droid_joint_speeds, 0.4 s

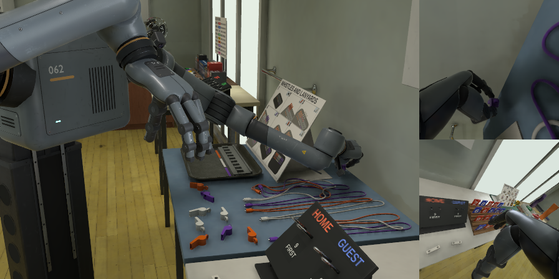R joints 71 66 -41 118 -112 94 -119, 497 -95 344, 0 0 -100, 100 0 0, 96, tips 17 -13 122, 29 106 123, 6 107 125, -18 107 121. L joints 15 53 -19 53 -7 -70 55, 453 756 41, -48 51 -71, -57 -80 -19, 7, tips 16 -30 124, 25 -62 125, 6 -44 66, -13 -42 58. Torso joints 657. Base. Camera 962 -585 558, -60 74 -30, 78 63 -1

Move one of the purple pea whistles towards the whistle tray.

[0.01, 0.00, 0.00, 0.00, 0.00, 0.01, 0.01, 0.00, 0.000, 0.000, 0.000, 0.000, 0.000, 0.000, 0.000, 0.000, 0.000, 0.000, 0.000, 0.000, -0.32, 0.15, 0.09, 1.02, 0.01, -0.22, -0.25, 1.00, 0.000, 0.000, 0.000, 0.000, 0.000, 0.000, 0.000, 0.000, 0.000, 0.000, 0.000, 0.000, -0.001, 0.000, 0.000, 0.000]
